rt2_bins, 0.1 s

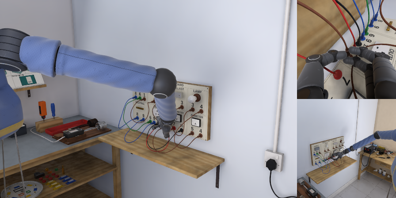R 961 -552 931, 81 32 -50, 35 42 84, 0, tips 0 -11 160, 15 15 161, -15 1 158. Base. Camera -832 -1059 1577, 92 31 -24, 32 -95 -1

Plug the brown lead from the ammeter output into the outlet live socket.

0 127 127 128 128 128 128 255 128 128 128 128 128 128 128 128 128 128 128 128
